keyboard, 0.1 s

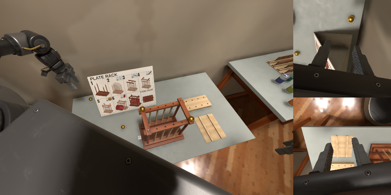R 492 448 86, 0 100 0, -88 0 -47, 40. L -443 565 481, 12 99 2, -9 -1 100, 45. Base. Head 25 56. Camera 1581, 0 83 56, 100 0 0

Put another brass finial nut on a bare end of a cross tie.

L> a1 f19 w1 i1 q10 l1
